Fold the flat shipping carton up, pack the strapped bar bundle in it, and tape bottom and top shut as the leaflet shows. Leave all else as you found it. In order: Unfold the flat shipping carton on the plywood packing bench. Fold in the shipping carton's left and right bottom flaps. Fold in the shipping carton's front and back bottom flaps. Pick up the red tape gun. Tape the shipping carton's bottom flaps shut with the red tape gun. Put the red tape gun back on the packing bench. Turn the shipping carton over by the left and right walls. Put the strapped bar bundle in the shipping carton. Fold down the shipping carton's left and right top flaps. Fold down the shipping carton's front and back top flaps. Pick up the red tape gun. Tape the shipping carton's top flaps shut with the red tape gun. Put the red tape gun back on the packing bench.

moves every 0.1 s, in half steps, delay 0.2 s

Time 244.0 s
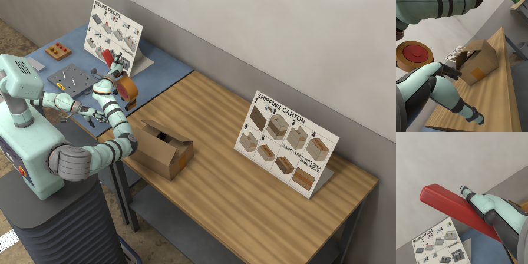C547 R388825667463506593593491537000t553581565i518533565m504534561e411843552 L365887631550586487417551522081t512511603i518411604m503411605e257838637

hold
L500496498
hold
hold
L500498496
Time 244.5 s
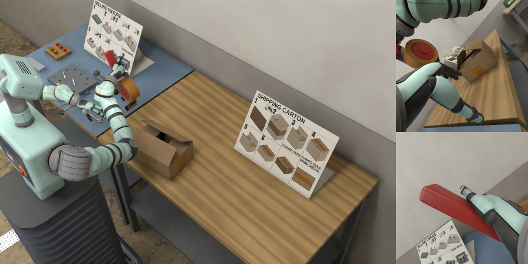C547 R390823665463500593593493537000t553581565i518532565m504534561e411846550 L363885636546587485417548527081t512511603i518411604m503411605e256836638

R502496494 L502498494
hold
hold
R500496496
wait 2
B496495508
B488485525
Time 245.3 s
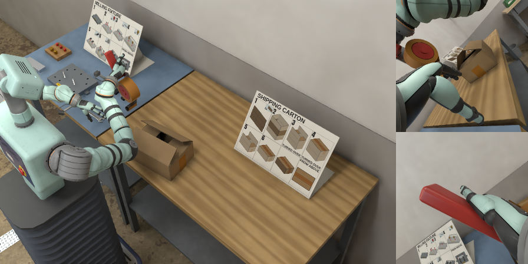C547 R391824664463500593593493537000t553581565i518532565m504534561e411846550 L363885636546588485417548527081t512511603i518411604m503411605e256836638

B481475541
B478470549
R501488480498500498500 B478471547
B483478535
B492489517
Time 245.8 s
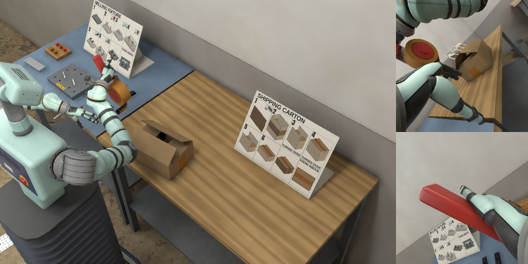C547 R375823656452499588587493548000t553581565i518532565m504534561e411847546 L352885625548587491414548516081t512511603i518411604m503411605e247836618

R499508522494500498500
hold
hold
hold
hold
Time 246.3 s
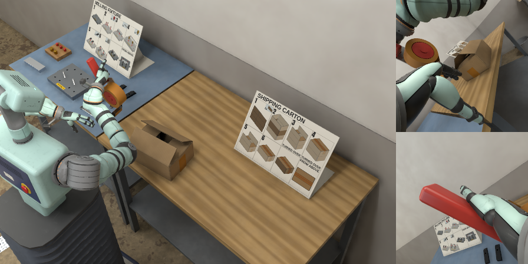C547 R371824655448501585585494552000t553581565i518532565m504534561e411846544 L348886622548587493413548511081t512511603i518411604m503411605e243836605

hold
hold
hold
hold
R521464483500486502500e528500489 L504482494502488490500
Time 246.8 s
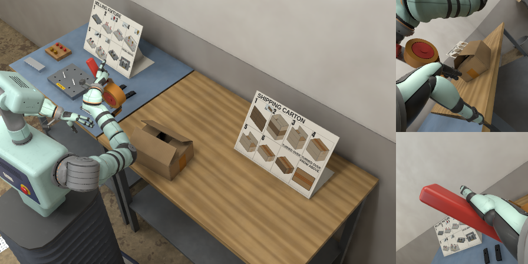C547 R371823653448501585585493552000t553581565i518532565m504534561e411846544 L348885620548588493413548512081t512511603i518411604m503411605e243836605

R543430459502474506500e569488476 L508466486505478480500
R560430438504474506500e593476467 L515462480505474476500
R570446430504478506500e588486453 L521466483503472474500
R576462430502482506500e572502442 L522472487503472474500
R576474434502484506500e574496436 L526476491501472476500
